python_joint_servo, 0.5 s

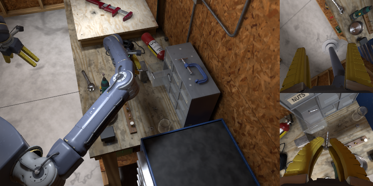R joints 98 9 -111 61 112 -106 -18, 787 -146 241, 26 -44 -86, -95 -27 -15, 14. L joints 117 56 -82 133 -111 123 -125, 402 260 438, 17 0 -98, 30 -95 5, 110. Camera -54 -659 1313, 53 31 -79, 51 -86 1
right.servo_j([1.716, 0.151, -1.939, 1.060, 1.959, -1.855, -0.306])
right.gripper.move(0.014)
left.servo_j([2.046, 0.974, -1.437, 2.323, -1.929, 2.148, -2.183])
left.gripper.move(0.110)

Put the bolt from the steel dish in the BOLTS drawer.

right.servo_j([1.656, 0.148, -1.900, 0.869, 1.679, -1.655, -0.890])
right.gripper.move(0.000)
